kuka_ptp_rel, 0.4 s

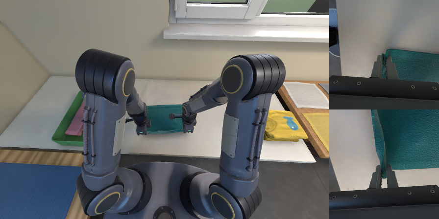R joints -31 45 -19 117 -13 27 -66, 379 -102 38, -2 0 -100, 100 10 -3, 10. L joints -41 46 -38 124 18 24 91, 355 139 39, -3 0 -100, 100 10 -3, 7. Torso joints 524. Base. Head 3 55. Camera 44 4 727, 57 3 -82, 5 -100 0

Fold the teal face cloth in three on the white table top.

R: PTP_REL {A1 4.10, A2 1.56, A3 3.43, A4 -9.85, A5 2.60, A6 14.91, A7 -3.83}
R: GRIP(5.8)
L: PTP_REL {A1 2.19, A2 1.59, A3 -0.99, A4 -9.20, A5 -1.65, A6 14.76, A7 0.20}
L: GRIP(4.5)
